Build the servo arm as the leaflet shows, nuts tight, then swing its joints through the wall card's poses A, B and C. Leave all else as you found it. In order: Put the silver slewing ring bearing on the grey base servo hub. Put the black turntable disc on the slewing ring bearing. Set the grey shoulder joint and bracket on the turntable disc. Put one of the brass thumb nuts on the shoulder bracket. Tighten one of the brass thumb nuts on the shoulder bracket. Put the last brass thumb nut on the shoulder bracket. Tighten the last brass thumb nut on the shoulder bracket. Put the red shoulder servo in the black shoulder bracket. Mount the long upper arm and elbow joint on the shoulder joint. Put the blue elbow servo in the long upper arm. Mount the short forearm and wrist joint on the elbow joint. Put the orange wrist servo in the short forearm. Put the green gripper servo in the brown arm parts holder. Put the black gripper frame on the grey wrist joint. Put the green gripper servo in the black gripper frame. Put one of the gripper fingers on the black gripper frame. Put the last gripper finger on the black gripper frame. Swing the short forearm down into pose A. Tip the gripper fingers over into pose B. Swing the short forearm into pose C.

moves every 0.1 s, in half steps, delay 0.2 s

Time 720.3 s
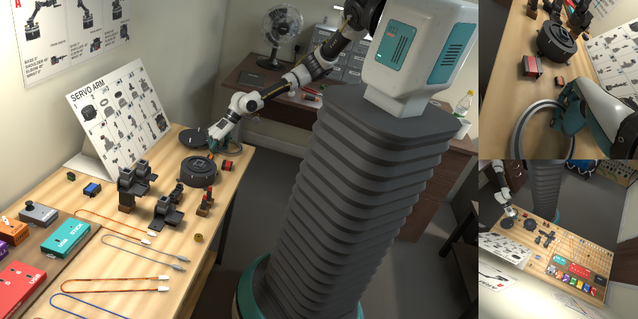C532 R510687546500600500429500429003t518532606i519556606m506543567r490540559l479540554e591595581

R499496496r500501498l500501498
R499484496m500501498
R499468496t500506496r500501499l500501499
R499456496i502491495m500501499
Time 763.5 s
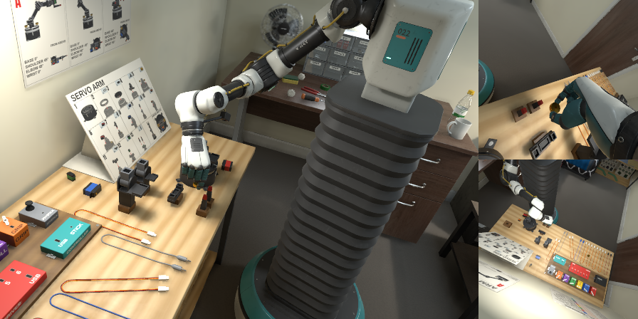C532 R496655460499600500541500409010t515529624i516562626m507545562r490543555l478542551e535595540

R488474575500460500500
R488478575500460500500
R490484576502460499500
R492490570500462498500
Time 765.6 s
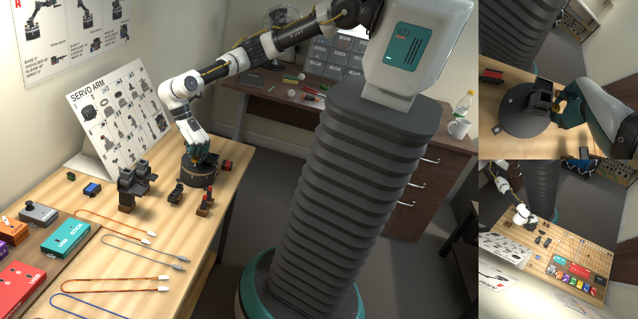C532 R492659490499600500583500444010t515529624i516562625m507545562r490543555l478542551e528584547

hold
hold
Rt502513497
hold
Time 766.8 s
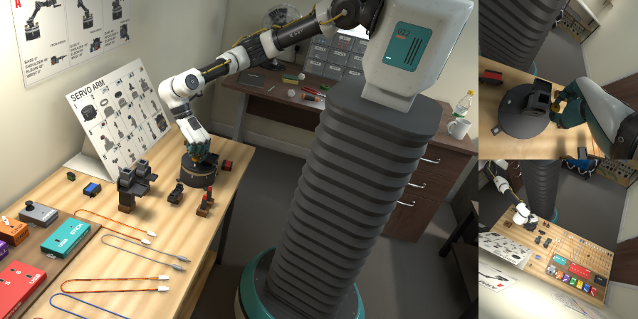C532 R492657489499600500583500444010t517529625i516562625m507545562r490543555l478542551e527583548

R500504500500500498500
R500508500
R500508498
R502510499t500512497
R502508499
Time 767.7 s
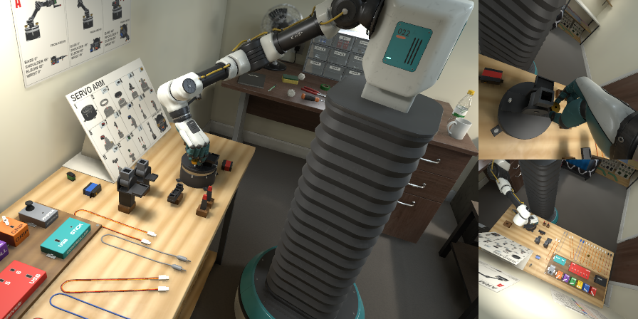C532 R492659489500600500583499444009t516530625i516563626m507545562r490543555l478542551e528585546

hold
hold
R502488500
R502482500
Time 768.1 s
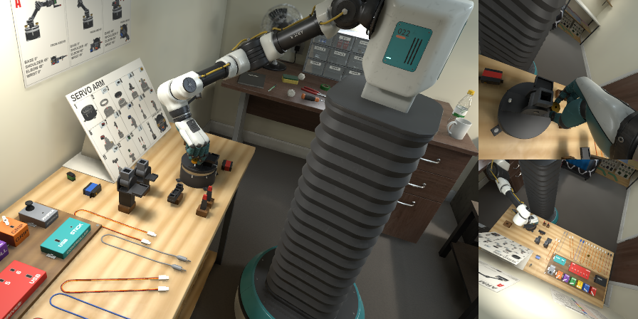C532 R492659489500600500583500444009t516530625i516563626m507545562r490543555l478542551e528585546

R502484499
hold
hold
hold
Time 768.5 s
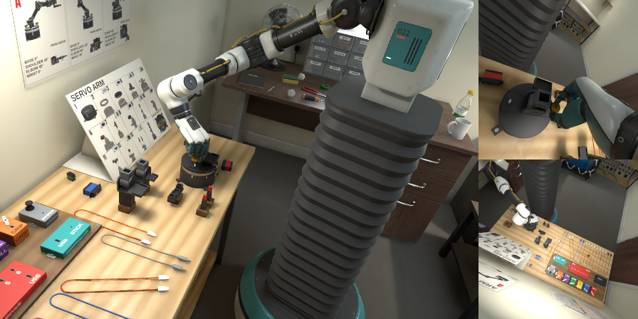C532 R492657489500600500583500444009t516530625i516563626m507545562r490543555l478542551e527583547

R502498500
R502504500
R502508500498500501500
R502508499
R502508499
R502508499
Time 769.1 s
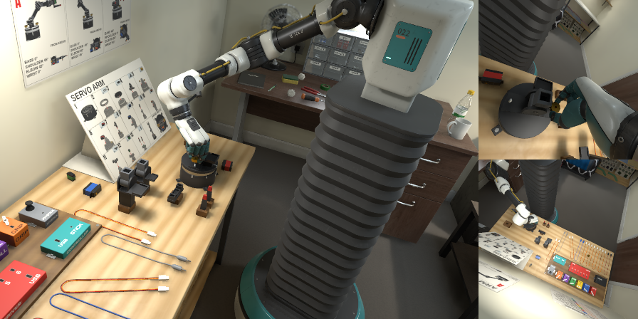C532 R491659490500600499583500444009t516530625i516563626m507545562r490543555l478542551e528584547

R502496499
hold
hold
hold
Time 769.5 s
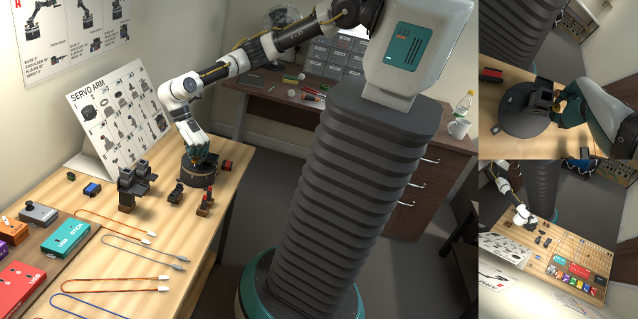C532 R491659490500600499583500444010t516529625i516563625m507545562r490543555l478542551e528584547

hold
hold
R502490500
R502484500t499512497
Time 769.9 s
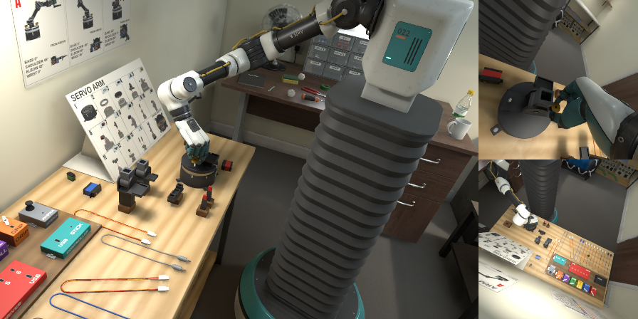C532 R491659489500600499583499444010t516529625i516563625m507545562r490543555l478542551e528584547

hold
R502492499
hold
hold
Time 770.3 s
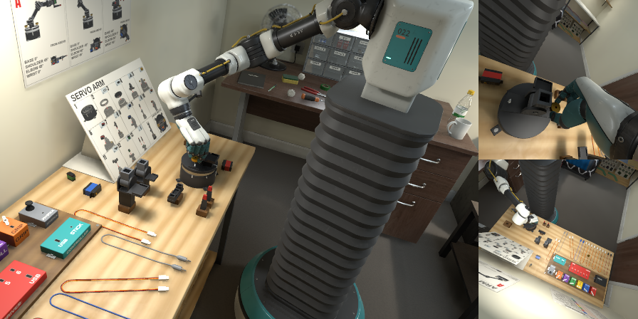C532 R492657490500600499583499444010t515529625i516563625m507545562r490543555l478542551e527583548

hold
R502498500
R502500500502500499500
R502504500
R502504499t502512497
hold
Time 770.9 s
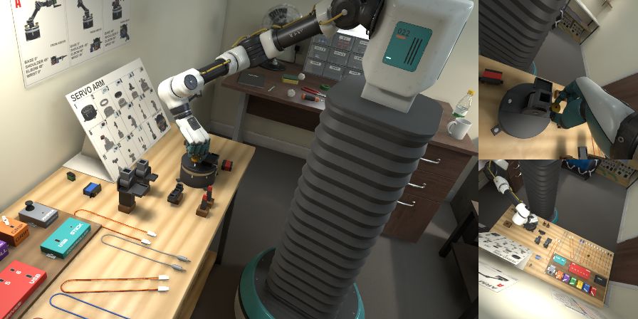C532 R492658490500600500583499444010t515529625i516563625m507545562r490543555l478542551e528583547

R502502499
R502502499
R502504499
R502504500
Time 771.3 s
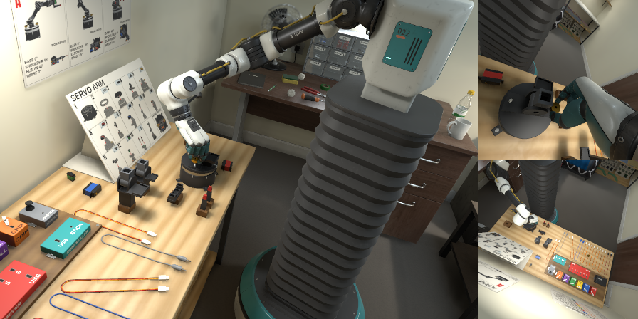C532 R492659490501600500583499444010t516529625i516563625m507545562r490543555l478542551e528584546

R502506500
R502506500
R502506500
R502506500
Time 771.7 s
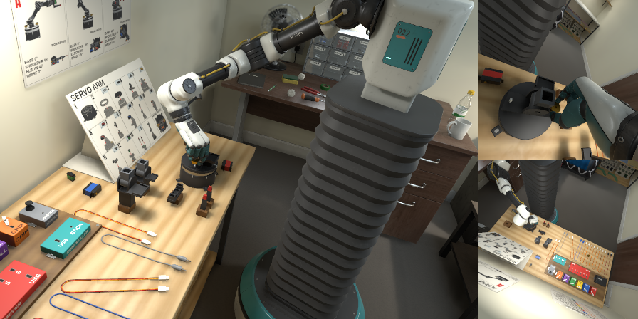C532 R492660490501600500583499444009t516529625i516563626m507545562r490543555l478542551e529585545

hold
hold
hold
Rt501506498i501494498m500500501r500500501l500500501
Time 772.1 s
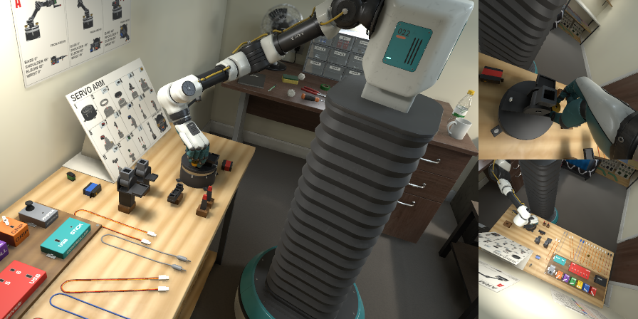C532 R492662490501600500583499444009t515530625i516563626m507545562r490543555l478542551e529586545

Rt500496500i500504500m500500502r500499502l500499502
R502498500t498495500i501504500m500500503
Rt493497500i506502500r500499502l501499502
Rt488502500i512498500m500500502r500500502
Rt486506500i513494500m500499502r500500502
Rt491508500i509493500l500500501
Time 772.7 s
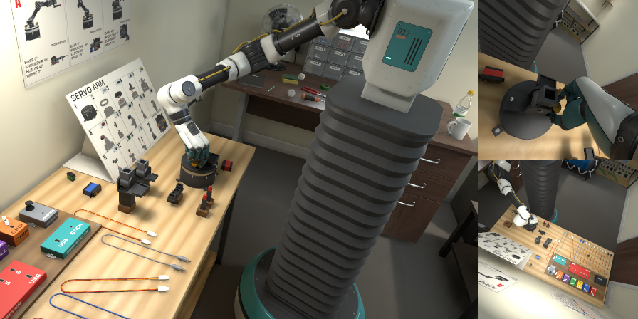C532 R492662490501600500583499444014t509527624i522566626m507545565r490541558l478540553e529586545

Rt499509500i501492499m500500502r500500501l500500501
Rt507511499i495488497r500500501l500500501
Rt510512499i493486496r500500501
Rt511507499i495491497
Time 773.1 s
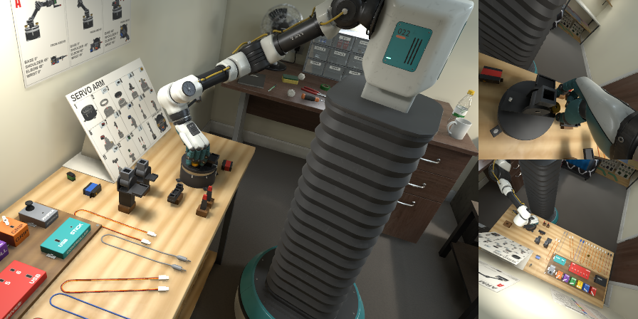C532 R492662489501600500583499444002t501535625i530560626m507544567r490541560l478540554e529586545

Ri495491497r500500501
Rt512506499i495491497m500500501l501500501
Rt512507498i494491496
Rt513508498i494491496
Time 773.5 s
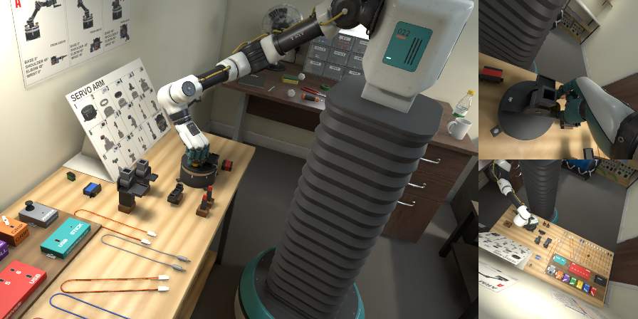C532 R492662489501600500583499444001t503535624i527559626m507545568r490541561l478540555e529586545

Rt513509497i494490496
Rt513511497i495489496
Rt512512496i496488496
hold
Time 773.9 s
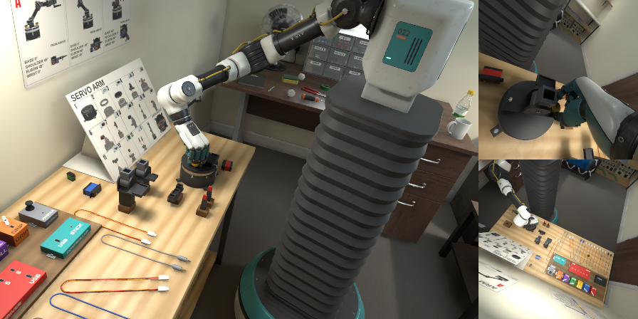C532 R492662489501600500583499444008t510531625i519562626m507545569r490541561l479540556e529586545

Rt505499500i497501500
Rt504496500i499504500
Rt502496500i499504500
Rt496497500i504503500
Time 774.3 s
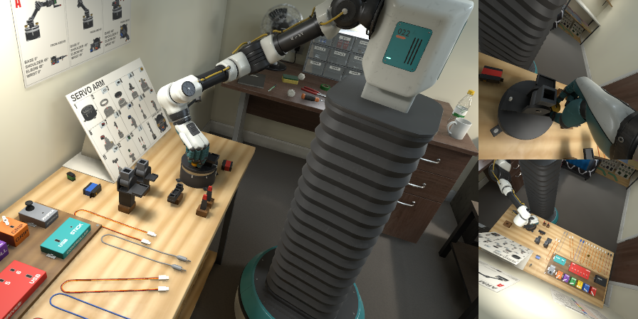C532 R492662490501600500583499444010t515529625i515564626m507545569r490541561l479540556e529586545

Rt489500500i510500500
Rt485505500i514495500
Rt487507500i512493500
Rt495509499i505492499
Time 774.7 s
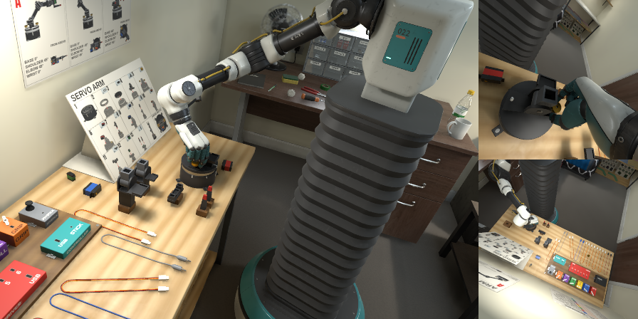C532 R492662490501600500583499444013t506527625i525566626m507545569r490541561l479540556e529586545

Rt504511499i497489498
Rt510513498i493486496
Rt511508500
Rt511507499i495491497
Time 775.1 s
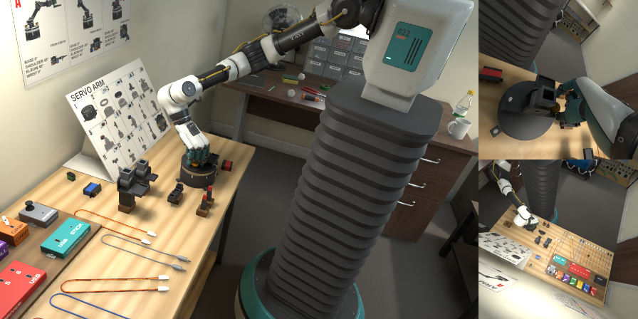C532 R492662489500600500583499444001t502536625i529558626m507545569r490541561l479540556e529586545

Ri495491497
Rt511507498i494491496
Rt513508498i494491496
Rt513509497i494490495
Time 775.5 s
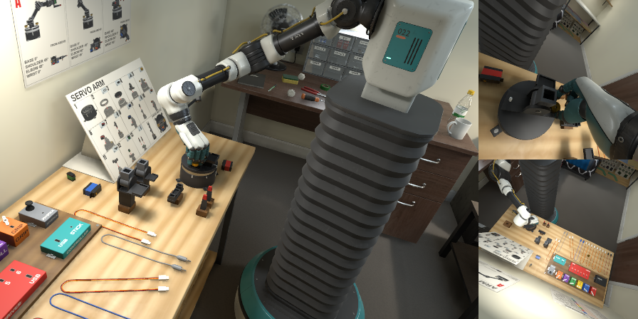C532 R492662489501600500583499444003t504535625i526559626m507545569r490541561l479540556e529586545

Rt513510497i494489496
Rt512511496i495488496
Rt511512496
Rt506500500i498500500
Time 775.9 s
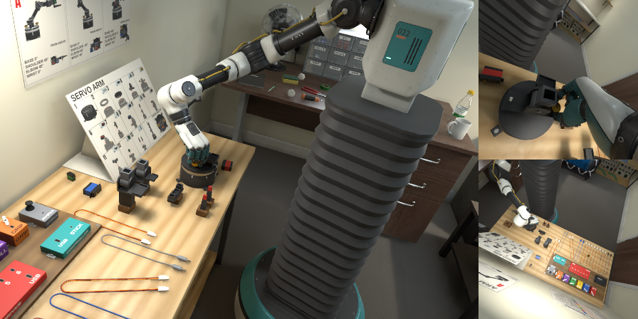C532 R492662490501600500583499444009t511530625i517563626m507545569r490541561l479540556e529586545

Rt504497500i499502500
Rt503495500i499504500
Rt498496500i501503500
Rt491499500i507501500
